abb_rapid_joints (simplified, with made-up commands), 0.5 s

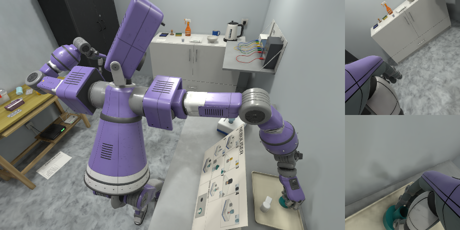R joints 32 106 -90 74 -77 39 -53, -2 -739 34, 0 0 -100, -88 -47 0, 14, tips 15 32 124, 24 61 125, 6 61 125, -10 40 65. L joints 43 86 6 120 80 -80 30, 441 372 307, 0 0 -100, -100 0 0, 96, tips 15 12 123, 21 -106 124, 4 -106 125, -13 -107 122. Torso joints 435. Base. Camera -438 -383 814, 71 24 -66, 29 -96 -4
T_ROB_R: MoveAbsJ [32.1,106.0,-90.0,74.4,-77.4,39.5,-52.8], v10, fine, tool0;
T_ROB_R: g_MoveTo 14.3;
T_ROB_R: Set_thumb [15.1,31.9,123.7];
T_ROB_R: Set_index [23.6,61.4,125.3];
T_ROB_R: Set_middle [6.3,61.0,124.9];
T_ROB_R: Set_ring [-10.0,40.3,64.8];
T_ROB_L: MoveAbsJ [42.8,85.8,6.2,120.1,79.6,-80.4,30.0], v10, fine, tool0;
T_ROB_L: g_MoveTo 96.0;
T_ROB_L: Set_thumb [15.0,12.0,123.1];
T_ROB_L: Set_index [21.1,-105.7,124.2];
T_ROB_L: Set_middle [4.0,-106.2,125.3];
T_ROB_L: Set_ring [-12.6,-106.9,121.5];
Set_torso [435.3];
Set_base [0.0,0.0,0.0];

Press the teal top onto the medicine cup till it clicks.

T_ROB_R: MoveAbsJ [33.2,112.4,-87.6,80.5,-78.9,42.5,-52.6], v80, fine, tool0;
T_ROB_R: g_MoveTo 0.0;
T_ROB_R: Set_thumb [18.1,60.9,111.7];
T_ROB_R: Set_index [20.7,45.4,119.4];
T_ROB_R: Set_middle [5.2,47.0,118.8];
T_ROB_R: Set_ring [-10.0,40.3,58.9];
T_ROB_L: MoveAbsJ [42.7,85.7,6.2,120.1,79.6,-80.4,30.0], v10, fine, tool0;
Set_base [0.0,-0.1,0.0];
